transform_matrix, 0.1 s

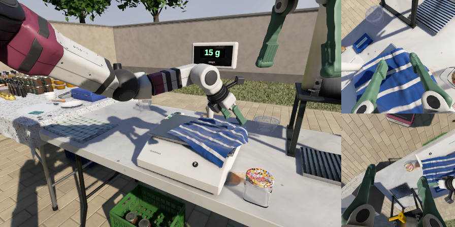R 523 72 386, 0 0 -100, 0 100 0, 100. L 652 390 167, 64 14 -76, 22 -97 0, 55. Camera 279 -155 415, 23 91 -35, 97 -26 -2
right matrix: -1.000 -0.001 0.000 0.523 -0.001 1.000 0.000 0.072 0.000 0.000 -1.000 0.386; gripper: 0.100
left matrix: 0.738 0.224 0.637 0.652 0.171 -0.975 0.144 0.390 0.653 0.003 -0.757 0.167; gripper: 0.055

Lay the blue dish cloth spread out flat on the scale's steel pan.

right matrix: -1.000 0.000 0.000 0.522 0.000 1.000 0.000 0.072 0.000 0.000 -1.000 0.387
left matrix: 0.754 0.194 0.627 0.645 0.148 -0.981 0.125 0.392 0.640 -0.001 -0.769 0.165; gripper: 0.058
